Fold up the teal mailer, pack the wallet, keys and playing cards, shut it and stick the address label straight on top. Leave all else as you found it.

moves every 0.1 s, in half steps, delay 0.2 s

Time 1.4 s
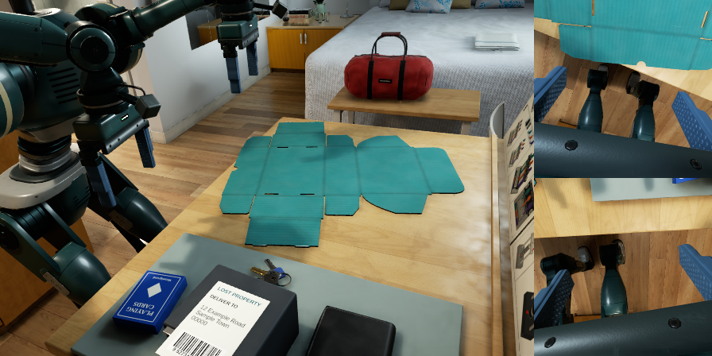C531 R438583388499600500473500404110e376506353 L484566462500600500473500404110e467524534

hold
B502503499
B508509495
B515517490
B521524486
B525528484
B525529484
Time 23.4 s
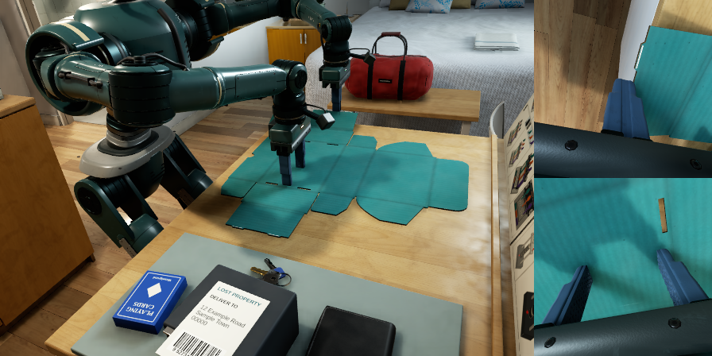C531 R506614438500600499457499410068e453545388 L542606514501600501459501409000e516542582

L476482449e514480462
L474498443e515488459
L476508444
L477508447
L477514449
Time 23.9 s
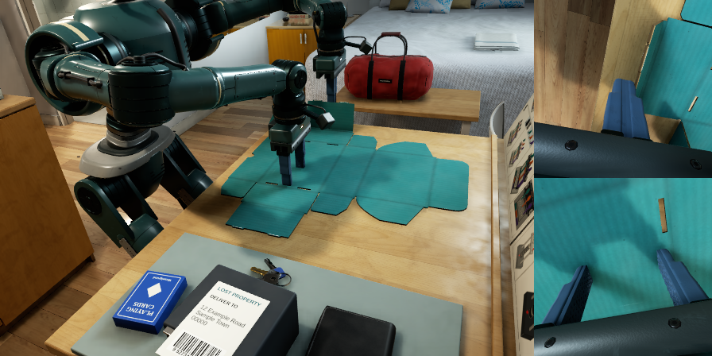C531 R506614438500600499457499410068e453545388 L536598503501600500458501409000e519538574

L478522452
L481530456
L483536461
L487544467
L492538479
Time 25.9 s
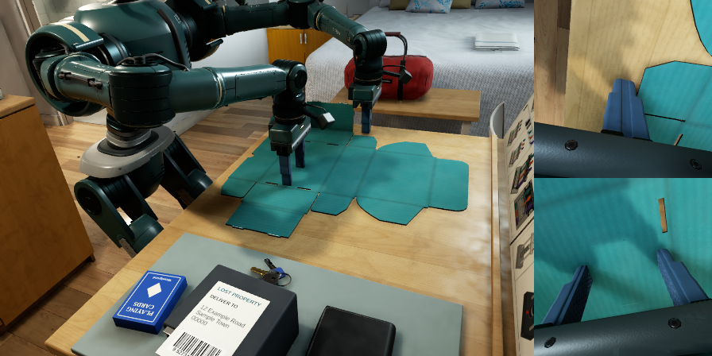C531 R506614438500600499457499410068e453545388 L556613486500600500458500409000e524546552

L496506489
L492502479
L491482476
L495458482e499470488
L489446472e499466484
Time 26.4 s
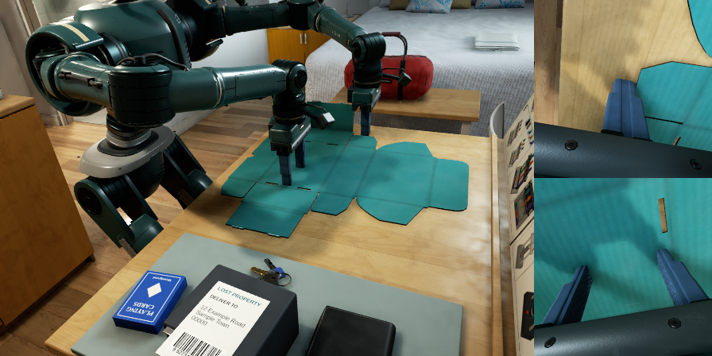C531 R506614438500600499457499410068e453545388 L556614484500600500458500409000e525547551

L483450465e499474479
L479464457e499486473
L476480449
L472496442
L476504444
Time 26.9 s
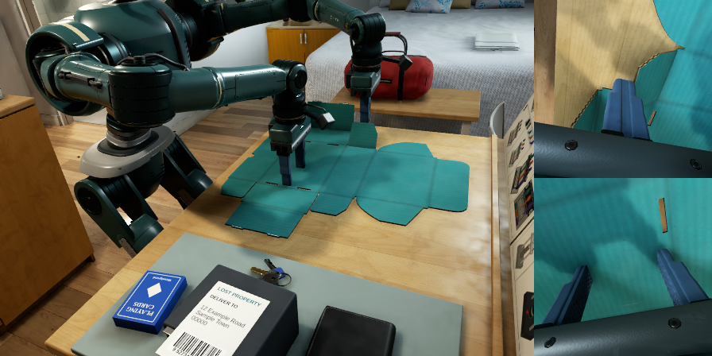C531 R507614438500600499457499410068e453545388 L553601479501600501459501409000e524540547

L478510448
L479518450
L479528455
L482534458
L485542466
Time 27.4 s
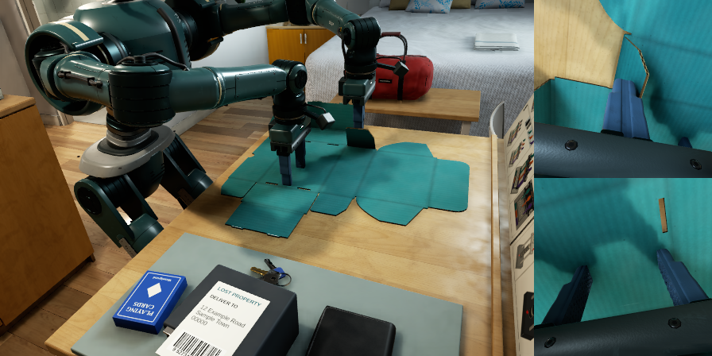C531 R507614438500600499457499410068e453545388 L547602464500600500458500409000e523541535

L491538476
L501500503
R498514499503498499492 L502456528
R496488498 L467460537
R486462493500498500467 L423488532500500500523
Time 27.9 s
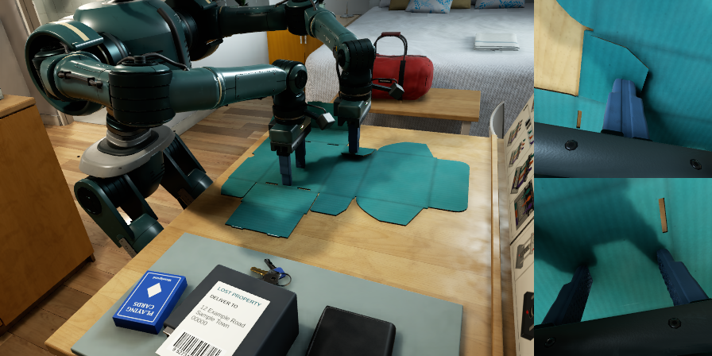C531 R507614438500600499457499410068e453545388 L543609458500600500458500409000e522545529

R454454476501498498500 L411508524e503486535
R419472457501498498460 L421514518502500501540
R401490447500500500468 L441520512501500503534
R400498446500500500467 L457524511499500502540
R401506448 L475526510500500500538
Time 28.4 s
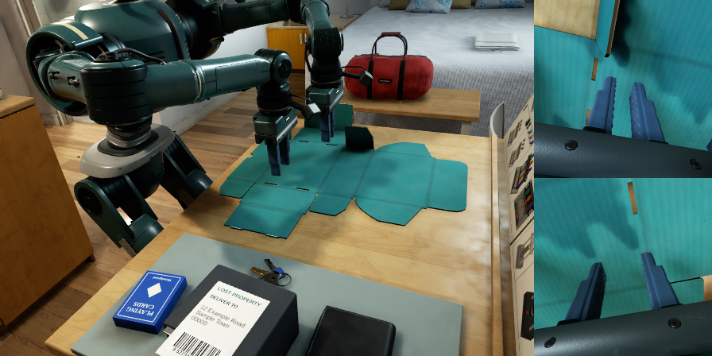C531 R499608435501600500458500409038e444542381 L529605465501600500458500409017e524540539

R405512453 L487524505
R429522462 L495526502
R458530476e457508488 L497526501
R483536490 L500528500
R495534497 L501530498
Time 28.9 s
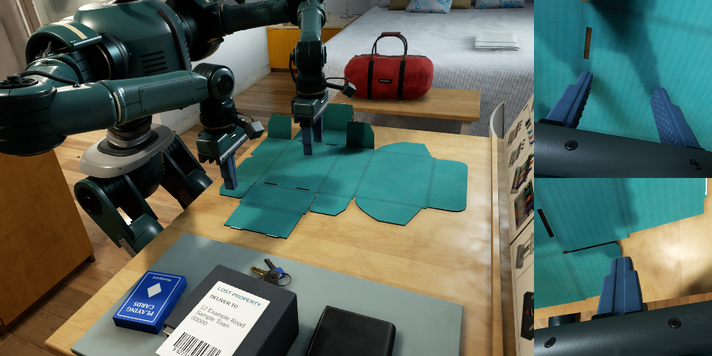C531 R474608421501600500458501409000e418544368 L521611467501600500458500409062e524542541

R501524498 L503532499
hold
R504508497
hold
R504508500
R506506507
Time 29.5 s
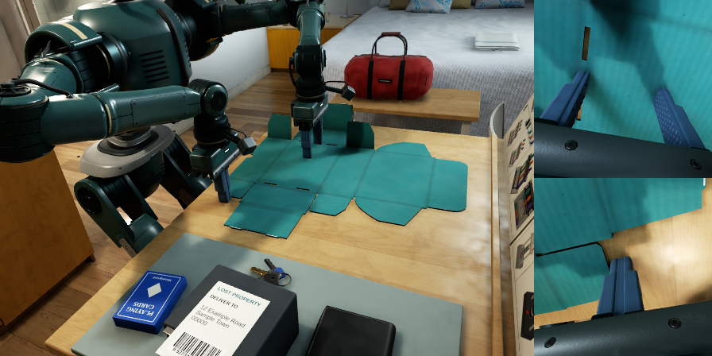C531 R470615419501600500458500409000e417545368 L520613467501600500458500409068e524543540

R508500517
R508480520
R509456518
R515446525
R518452533 L501532498
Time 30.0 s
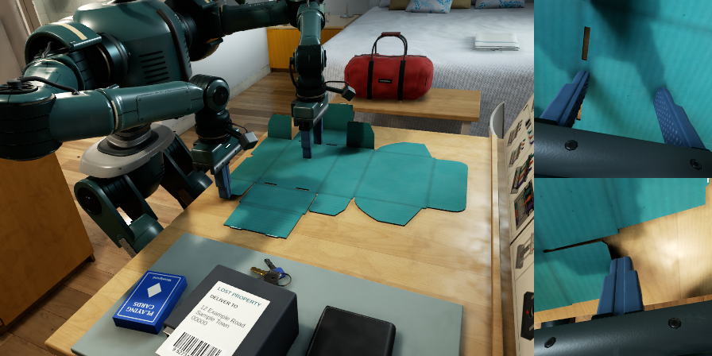C531 R470612421500600499458499409000e419545368 L520613467500600500458500409068e524543540

R521464543
R525478550
R529494556e557486525
R528502553
R527508550
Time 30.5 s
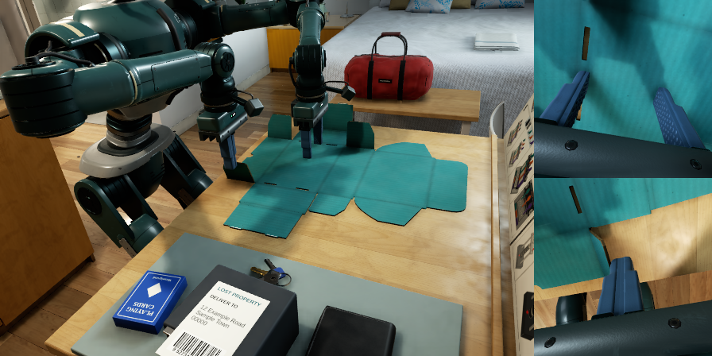C531 R474601431500600499458500409000e427539372 L520613467501600500458500409068e524543540

R526518548502500501500
R524526542
R521534539
R518542533
R512540521
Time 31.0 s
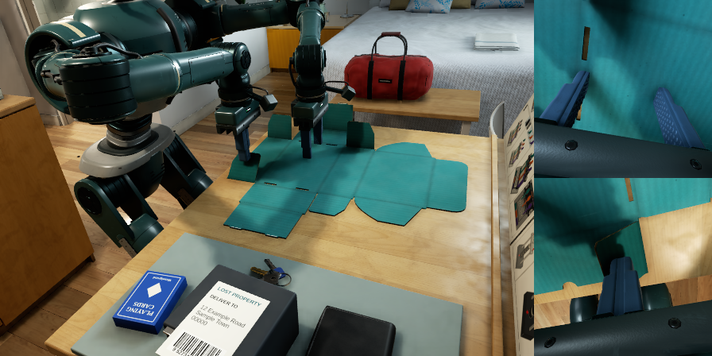C531 R481605444500600499458500409000e442539379 L520613467501600500458500409068e524543540

R493500488
R469460459
R440464449e425474453
R423490461
R426504489
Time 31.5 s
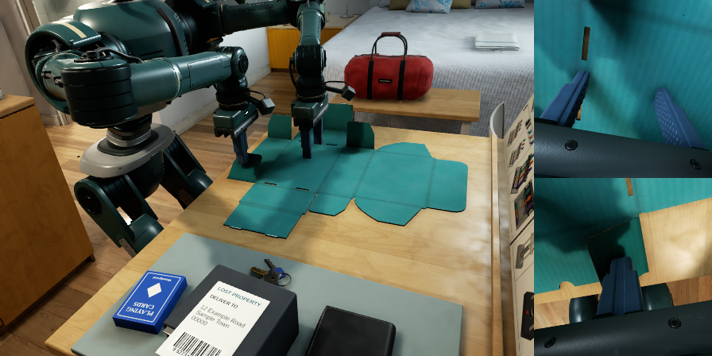C531 R477605443501600500458500409000e442541379 L520613467501600500458500409068e524543540

R442512515
R476534522
R507550514
R520522500
R519486493
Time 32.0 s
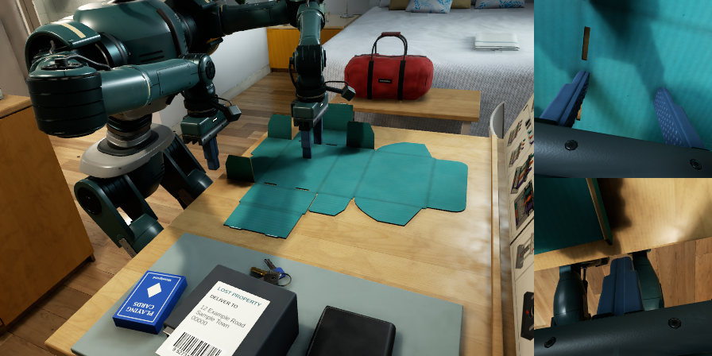C531 R463608443501600500458500409000e433541374 L520613467501600500458500409068e524543540

R514480493
hold
hold
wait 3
R506504496
hold
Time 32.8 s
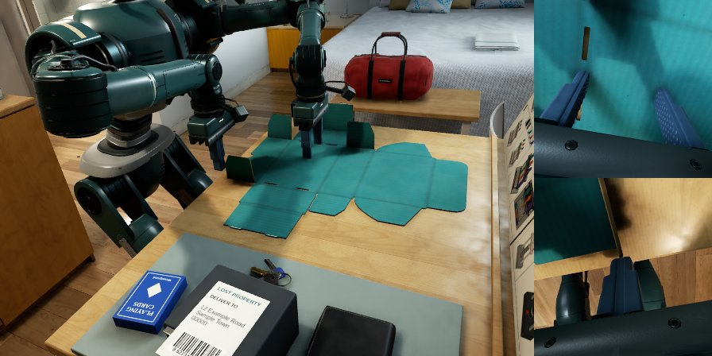C531 R466608442501600500458500409000e435542375 L520613467501600500458500409068e524543540

R504504497
hold
hold
R512482494
R520464492
R526460488
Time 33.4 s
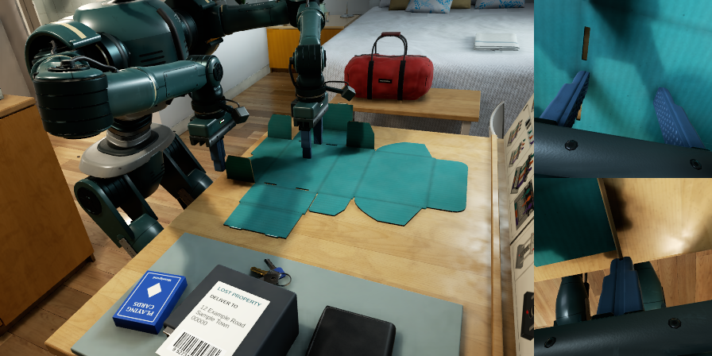C531 R466609442500600500458500409000e435542375 L520613467501600500458500409068e524543540

R532464484
R541470479e500478504
R548476478
R551484477
R551490476
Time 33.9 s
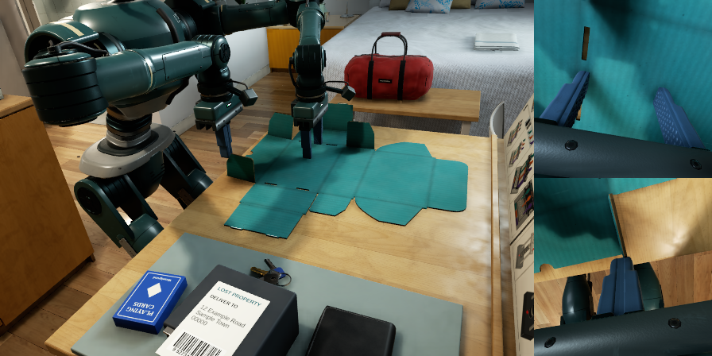C531 R472599439500600500458500409000e434537375 L520613467501600500458500409068e524543540

R554500475
R554510475
R551520476
R546526478
R527526484
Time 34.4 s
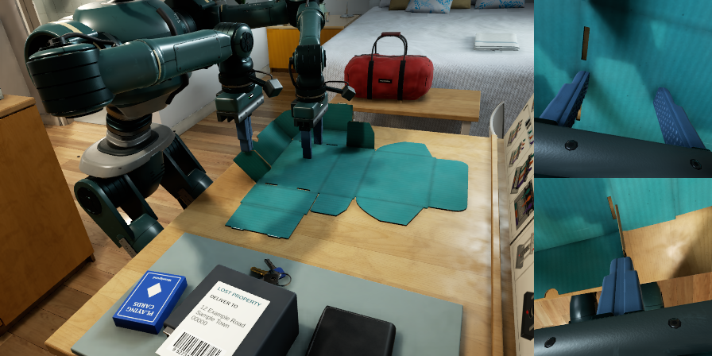C531 R484594434500600500458500409000e436535376 L521613467501600500458500409068e524543540

R509520491
R497496496
R489474490
R483482452
R475510413e427510463
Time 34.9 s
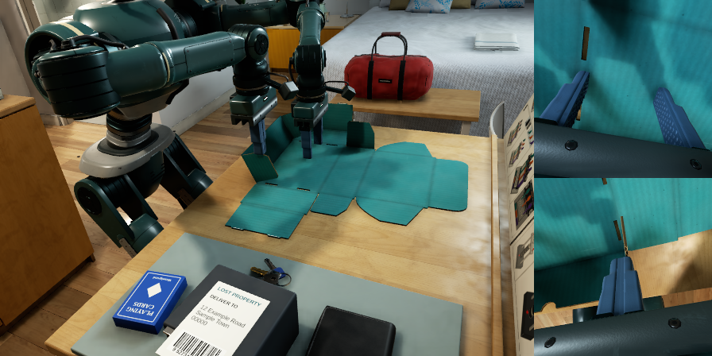C531 R489595432500600500458500409000e437536377 L521613467501600500458500409068e524543540

R477542390e420520464
R486558385
R496558383
R502552384
R503552404
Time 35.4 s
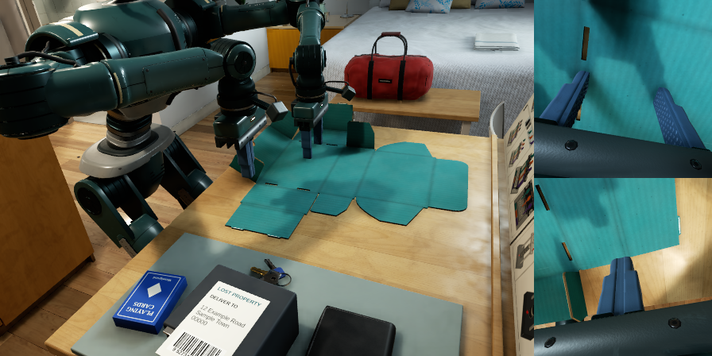C531 R484599410500600501458501409000e420539369 L521613467501600500458500409068e524543540

R499552431
R501548465
R503540488498500499500
R504524500
R503510499
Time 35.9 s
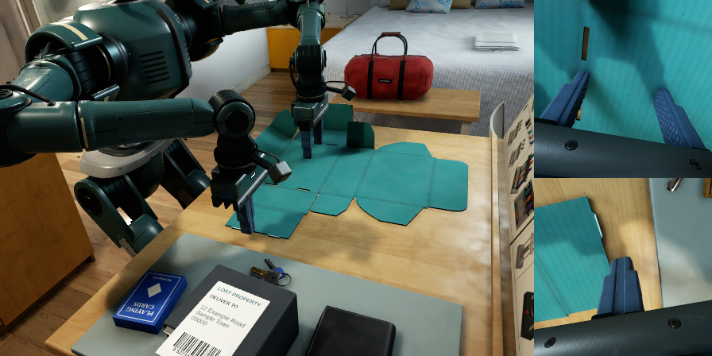C531 R483611388500600501458501409000e412546367 L521613467501600500458500409068e524543540

hold
hold
R510506507
R517502515
R518482518502498501500
R510460511e505476503
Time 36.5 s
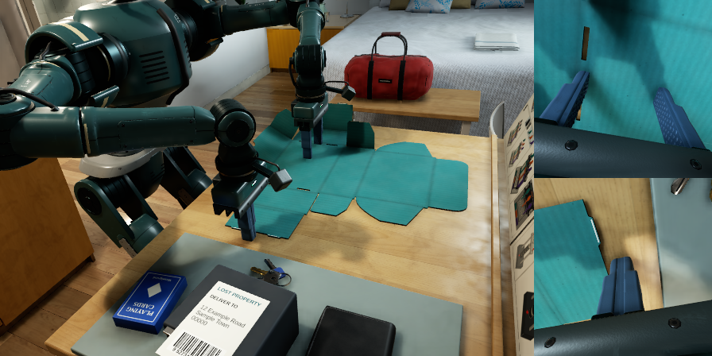C531 R483615388500600499458500409000e413547367 L521613467501600500458500409068e524543540

R513448519e505472503
R516450527501500498500e514480504
R520458538
R523468544
R526482552
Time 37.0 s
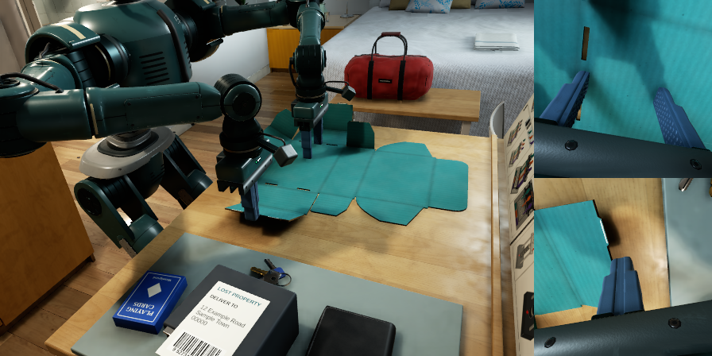C531 R485606391500600499459499409000e416542368 L521613467501600500458500409068e524543540

R528498558
R529506556
R526508552
R525514550
R524524547
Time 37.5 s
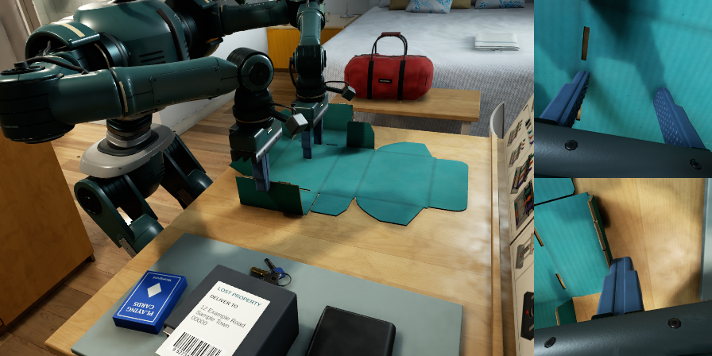C531 R491600403500600499459499409000e425540371 L521613467501600500458500409068e524543540

R521532543
R520538538
R518544533
R513540519e523510513
R500494487
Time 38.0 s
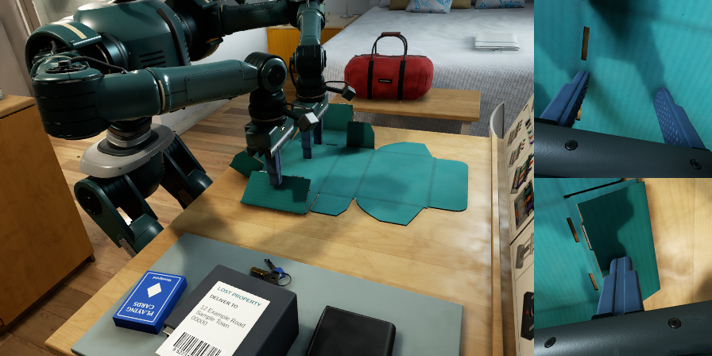C531 R497606417501600499459499409000e435542375 L521613467501600500458500409068e524543540

R491448449
R492444419
R505470405
R540498415
R576518434
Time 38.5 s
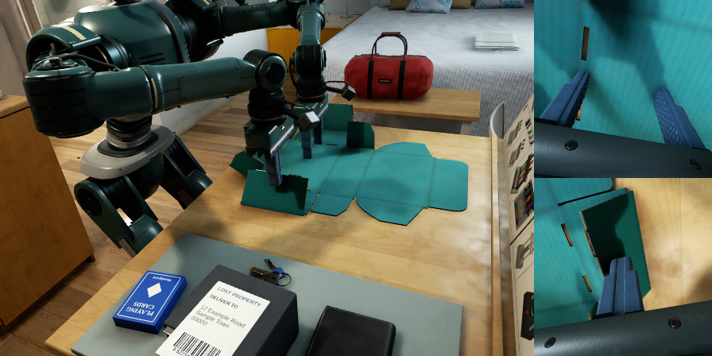C531 R496602410501600500459500409000e431541373 L521613467501600500458500409068e524544540

R589536462e565512531
R582548486
R553548505
R526544515
R510540511
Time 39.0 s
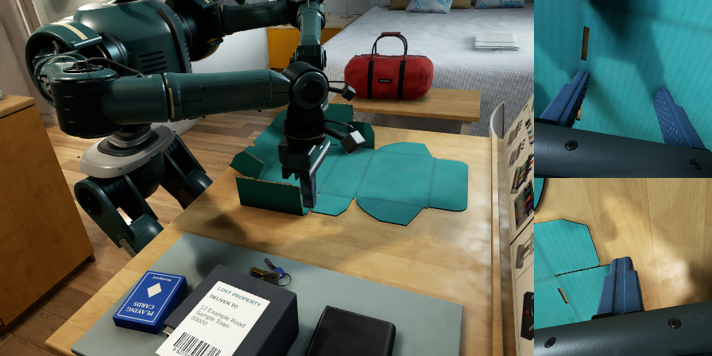C531 R513606395500600500459500409000e440543378 L521613467501600500458500409068e524543540

R505538504
R504524500
hold
R503508499
hold
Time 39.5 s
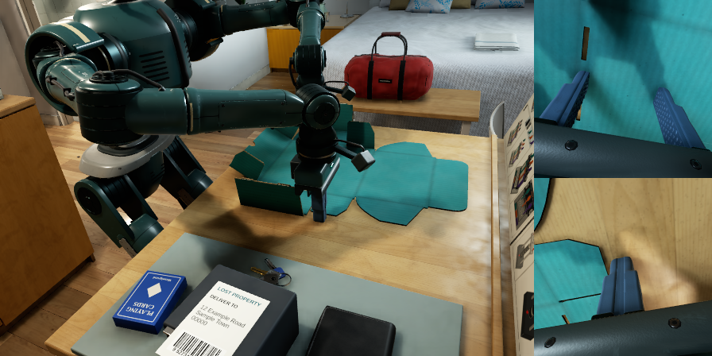C531 R516615398501600500459500409000e444548380 L521613467501600500458500409068e524543540

R504508502
R508506511
R515500520
R515480520
R510458516
R515448525
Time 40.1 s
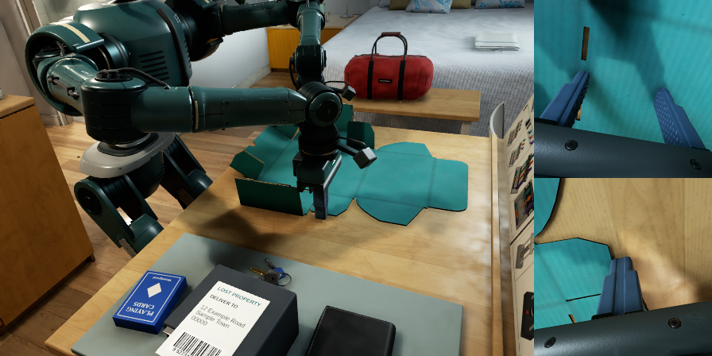C531 R517615399500600499459499409000e445548381 L521613467501600500458500409068e524543540

R518452533
R521466543
R526480552
R528496558
R527506555
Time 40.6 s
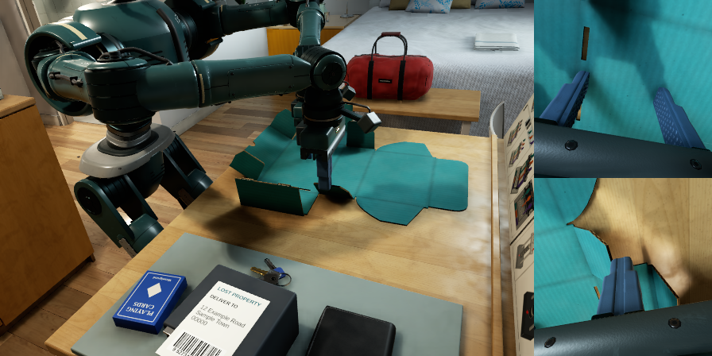C531 R519602405500600498459499409000e448542384 L521613467501600500459500409068e524543540

R525512550
R526520548
R523528544502500501500
R521536541
R518544533
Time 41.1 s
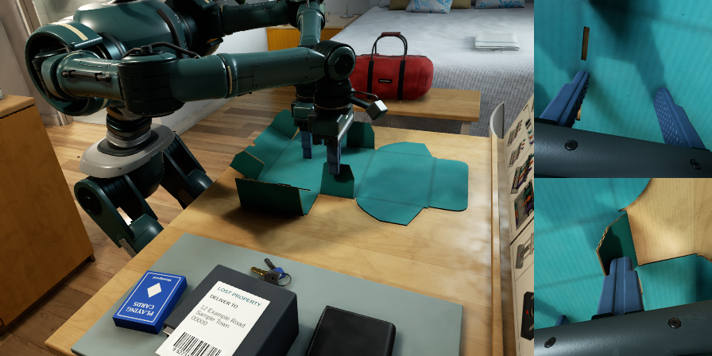C531 R526603419501600499459500409000e456543391 L521613467501600500458500409068e524543540

R515542520
R503500484
R496460447e478470476
R507462419e482478478
R529488412e501500498
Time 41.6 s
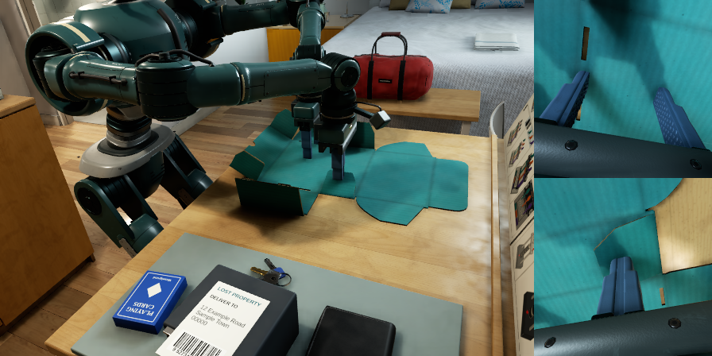C531 R529610425500600500459500409000e460547396 L521613467501600500458500409068e524543540

R547508434
R556516467
R540534495497500496500
R513550510496500494500
R494526513
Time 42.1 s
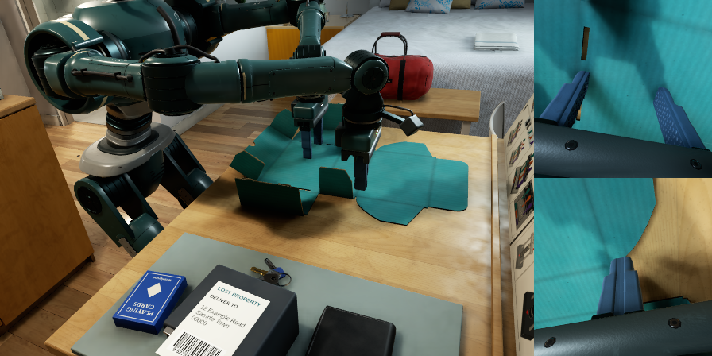C531 R537606408501600500459501409000e462546399 L521613467501600500458500409068e524543540

R487490509499500497500
R488468507497500496500
R486464507498500495500
R483464508497500492500
R478468509496500489500
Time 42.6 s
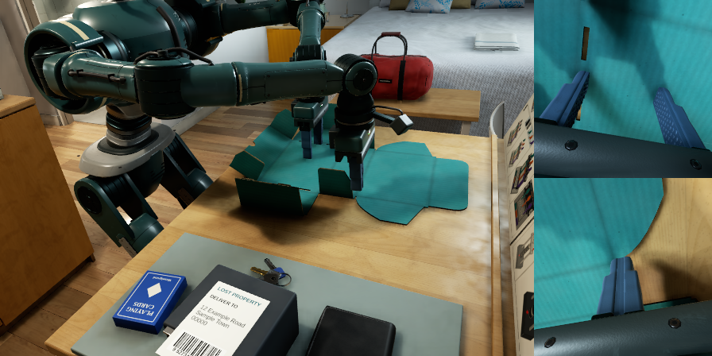C531 R535606411505600497459500409000e460546396 L521613467501600500458500409068e524543540

R472474513494500488500
R467478518494500488500
R465486519494500488500 L501532503
R462490520495498487500
R457498520494498488500e462486473
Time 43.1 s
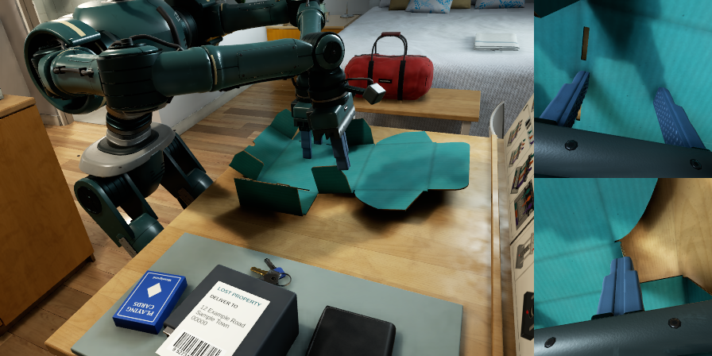C531 R529598413517598492459500409000e452539387 L520613467501600500458500409068e524543540

R457504520494500488500e469484481
R457512520496500489500e471492482
R458518518496500489500e472502480
R458526518496500489500
R464532516495500491500
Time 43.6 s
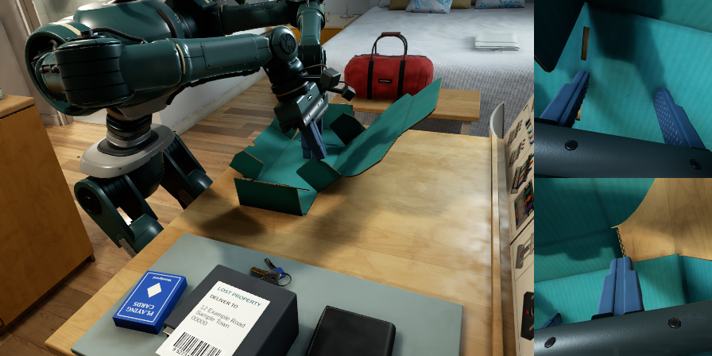C531 R518594418534593486460501409000e442535380 L520613467501600500458500409068e524543540

R478534509
R493532501
R502528496501502503500
hold
hold
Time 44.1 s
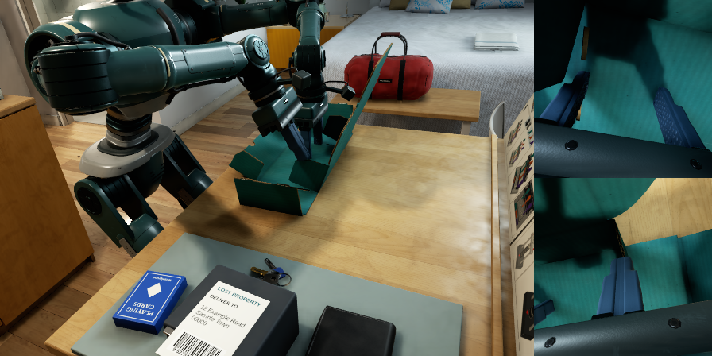C531 R511595421540590483460500408000e438535378 L520613467501600499458500409068e524543540

R496528498
R490530502
R488532503
R488530503
R486526502
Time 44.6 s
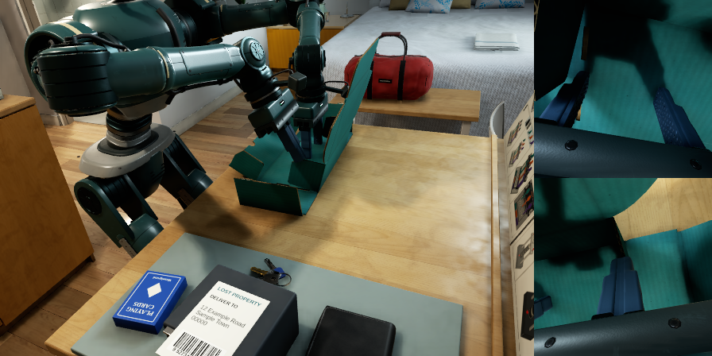C531 R509597423540590482459500409000e438536377 L520613467501600499458500409068e524543540

R488524501 L499528502
R494520499 L496510500
L492484498501500503496
R502514496 L489450499
L490420502500498500494
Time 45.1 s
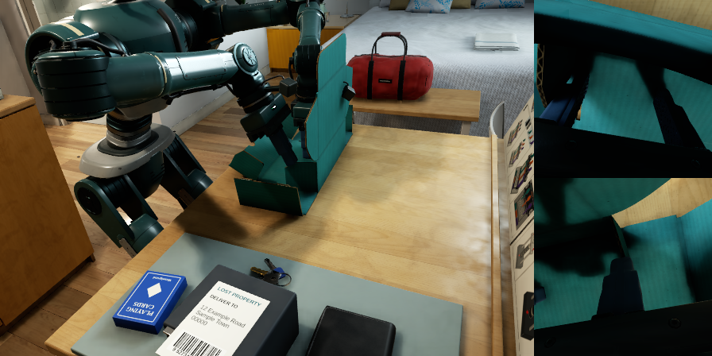C531 R506599424540590482459500409000e437537377 L520613467500600500458500409067e524543540

L484412510
L478416518500492500500
L480446528497458501500e494462532
L486478533496418503500e496474542
L489494537496398505500e496484542
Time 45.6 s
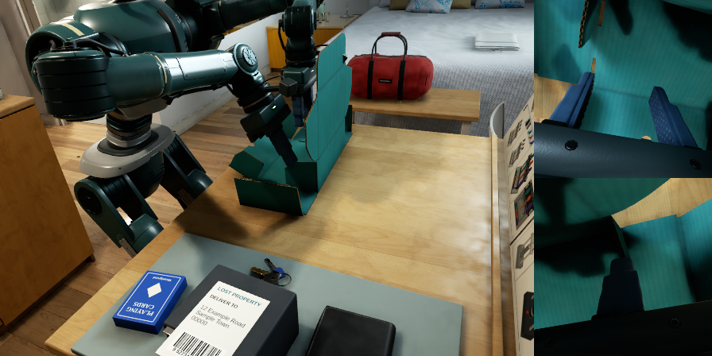C531 R506599424540590482459500409000e437537377 L516594469500600500460500408058e523534543

L489496537496396505500
L489496537496396503500
L489494537496396503500
L490494535495394502500e490486544
L491498533495402502500e488484539
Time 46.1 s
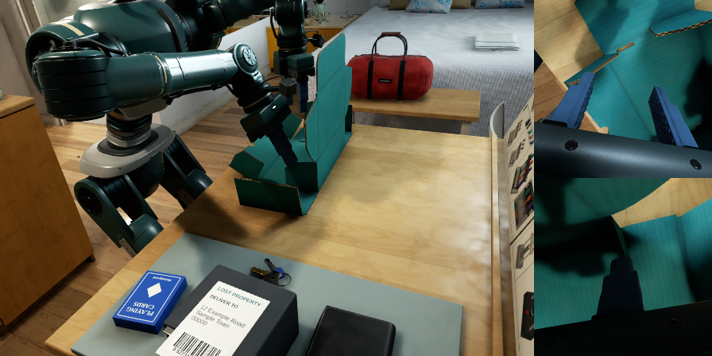C531 R506599424540590482459500409000e436537377 L512589480501600495554496416058e522529555

L494514522496440503500e494496522
L497532505499478502500
L500540500
L504536497
L516520494
